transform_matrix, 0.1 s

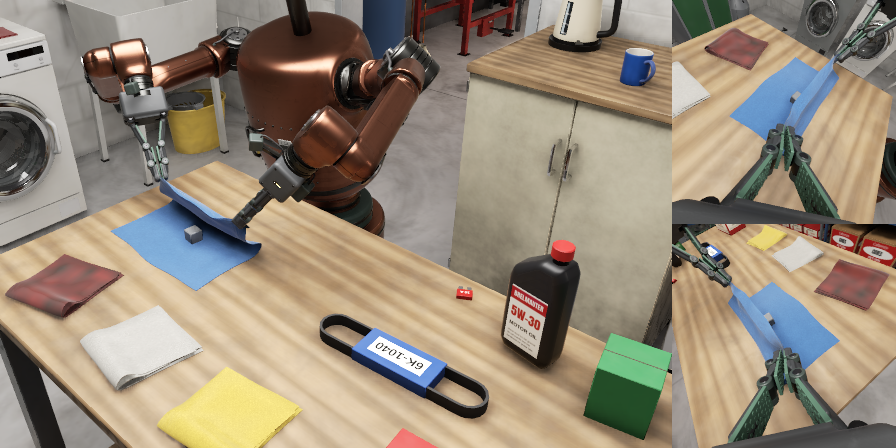R 708 163 97, 27 59 -76, 90 -43 -1, 3. L 713 442 98, 25 -61 -75, -93 -38 0, 3. Camera 1387 1298 762, -62 -57 -53, -67 74 -1
right matrix: 0.328 0.905 0.272 0.708 0.682 -0.426 0.594 0.163 0.654 -0.009 -0.757 0.097; gripper: 0.003
left matrix: 0.287 -0.926 0.247 0.713 -0.698 -0.379 -0.608 0.442 0.656 0.002 -0.755 0.098; gripper: 0.003

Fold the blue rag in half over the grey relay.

right matrix: 0.377 0.867 0.326 0.738 0.650 -0.498 0.573 0.162 0.660 -0.004 -0.752 0.078; gripper: 0.005
left matrix: 0.340 -0.890 0.305 0.743 -0.669 -0.456 -0.587 0.440 0.661 -0.005 -0.750 0.079; gripper: 0.005
